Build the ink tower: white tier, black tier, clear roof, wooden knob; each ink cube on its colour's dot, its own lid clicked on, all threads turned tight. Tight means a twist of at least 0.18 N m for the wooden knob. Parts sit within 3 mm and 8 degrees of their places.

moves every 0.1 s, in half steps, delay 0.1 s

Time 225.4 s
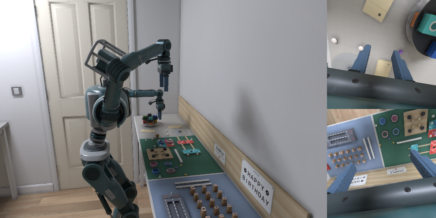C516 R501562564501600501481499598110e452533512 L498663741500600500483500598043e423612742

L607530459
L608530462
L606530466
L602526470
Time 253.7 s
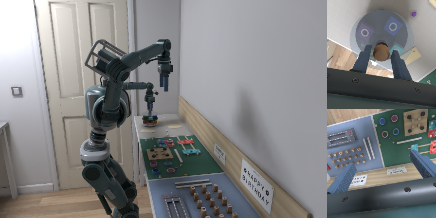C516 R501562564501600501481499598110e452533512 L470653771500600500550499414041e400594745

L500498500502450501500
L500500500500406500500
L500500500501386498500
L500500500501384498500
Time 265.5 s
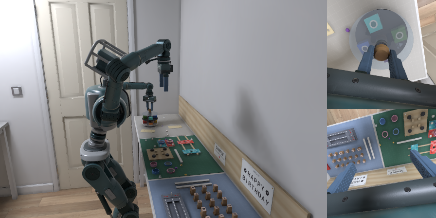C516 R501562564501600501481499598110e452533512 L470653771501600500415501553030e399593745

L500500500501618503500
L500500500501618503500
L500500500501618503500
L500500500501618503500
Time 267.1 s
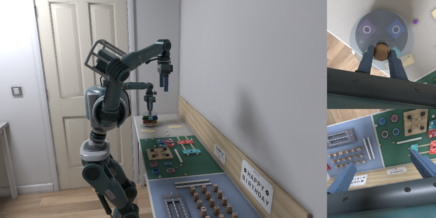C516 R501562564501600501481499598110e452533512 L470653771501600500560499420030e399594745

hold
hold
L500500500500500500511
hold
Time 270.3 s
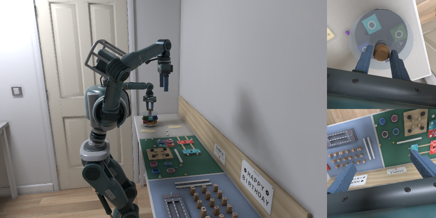C516 R501562564501600501481499598110e452533512 L470653771500600500413500549032e399593745

hold
L500500500499506502500
L500500500499542502500
L500500500500582500500
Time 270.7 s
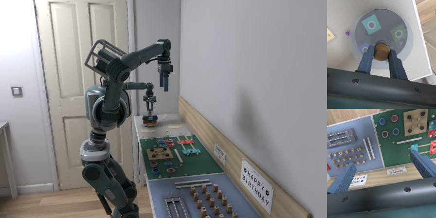C516 R501562564501600501481499598110e452533512 L470653771500600500420500560030e400594745

L500500500499600502500
L500500500499602502500
L500500500500602500500
L500500500500604500500
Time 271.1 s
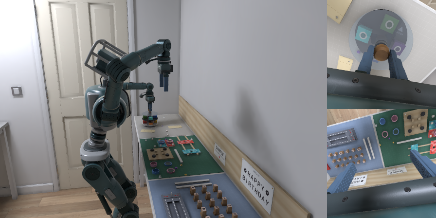C516 R501562564501600501481499598110e452533512 L470653771500600500483500599030e399594745

L500500500499604502500
L500500500499602502500
L500502500499602502500
L500502500499604502500
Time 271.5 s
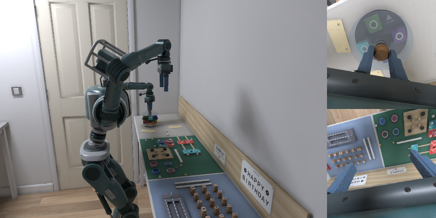C516 R501562564501600501481499598110e452533512 L470653771500600500557500582030e399594745

L500502500499604502500
L500502500499602502500
L500502500499602502500
L500502500499596502500
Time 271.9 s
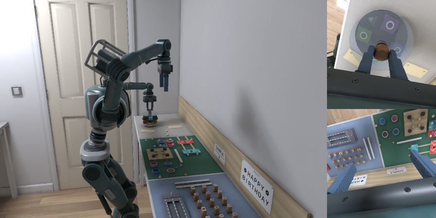C516 R501562564501600501481499598110e452533512 L470653771500600500598500520030e400594745

L500502500500562500500
L500500500500526500500
hold
hold
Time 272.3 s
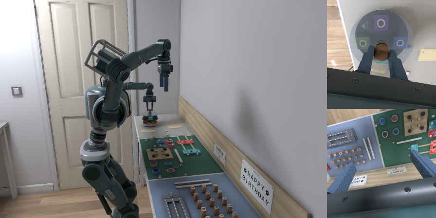C516 R501562564501600501481499598110e452533512 L470653771500600500600500493030e400594745

L500500500500502500516
hold
hold
hold
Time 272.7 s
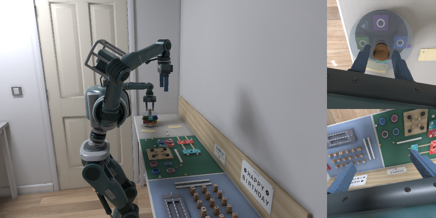C516 R501562564501600501481499598110e452533512 L470653771500600500600500493046e400594745

L500496500500502500540
L500474500500502500540
L496448494500500500540
L479436464500500500540
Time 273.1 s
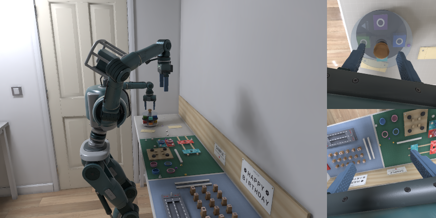C516 R501562564501600501481499598110e452533512 L470648771500600500600500492073e399592745

L461436431500500500537
L445450408
L442464402
L449478419
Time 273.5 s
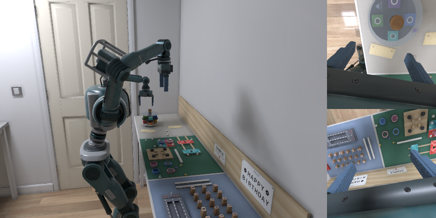C516 R501562563501600501481499598110e452533512 L459637754500600501600500492109e387567738

L465486442
L481494469
hold
L500500500
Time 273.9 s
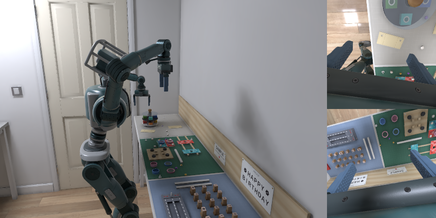C516 R501562563501600501481499598110e452533512 L455635746500600500600500492110e383562734

hold
hold
hold
hold
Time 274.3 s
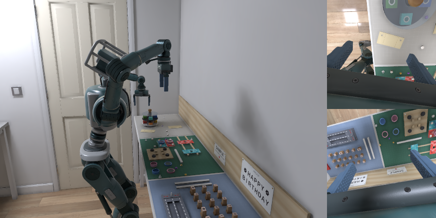C516 R501562564501600501481499598110e452533512 L455635746500600500600500492110e383562734

hold
hold
hold
hold
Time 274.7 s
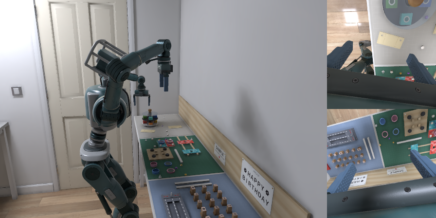C516 R501562564501600501481499598110e452533512 L455635746500600500600500492110e383562734

done
